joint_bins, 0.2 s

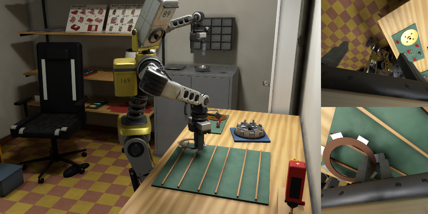R joints 44 101 -72 139 -105 67 -157, 233 -356 46, 0 0 -100, 33 -94 0, 20. L joints 149 60 -124 99 -61 105 -125, 378 331 351, 0 0 -100, 35 -94 0, 110. Torso joints 467. Base. Camera -76 -1640 640, 11 95 -30, 99 -12 -1

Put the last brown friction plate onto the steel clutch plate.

140 119 150 126 150 154 134 23 128 128 128 128 128 128 128 255 128 128 128 128
